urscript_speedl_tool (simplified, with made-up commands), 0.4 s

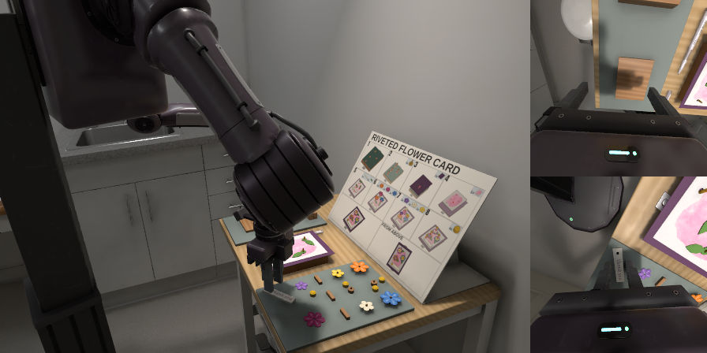R -12 523 668, 0 100 0, 59 0 81, 26. L -56 480 1033, 0 100 0, 33 0 -94, 110. Base. Camera 567, -2 37 93, 100 6 0

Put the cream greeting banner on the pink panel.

right: speedl(in_tool([0.000, 0.000, 0.031, 0.00, 0.00, 0.00]), a=5)
right: rq_move(194)
left: speedl(in_tool([0.000, 0.000, 0.000, 0.00, 0.00, 0.00]), a=5)
left: rq_move(0)
set_base([0.000, 0.000, 0.000])
